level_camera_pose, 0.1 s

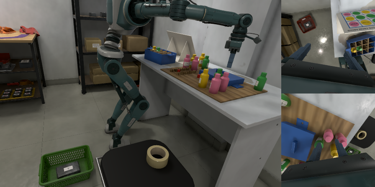R 478 209 862, 0 100 0, -47 0 -88, 44. L 202 11 1810, 1 100 0, 9 0 -100, 110. Base. Camera 1119, 3 43 90, 100 -7 0
R619552466500600500453500412044 L550503703501600500509500400110 B500500500

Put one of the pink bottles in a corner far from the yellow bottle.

R619561466500600500452500412041
